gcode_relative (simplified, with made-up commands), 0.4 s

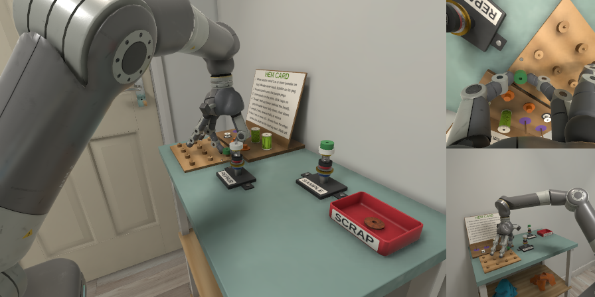R 581 240 36, 0 0 -100, -50 86 0, 21, tips 0 -24 176, 30 117 164, 0 21 178, -30 120 161. Base. Camera 293 -341 300, 40 84 -38, 89 -46 -8

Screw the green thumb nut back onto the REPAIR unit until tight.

G91 G1 X0.3 Y0.2 Z16.6 A0.0 B0.0 C0.0 S5.4
M100 (thumb) 0.0 4.5 -0.8
M100 (index) 0.0 -6.4 5.2
M100 (middle) 0.0 -3.8 -0.5
M100 (ring) 0.0 -9.9 6.5
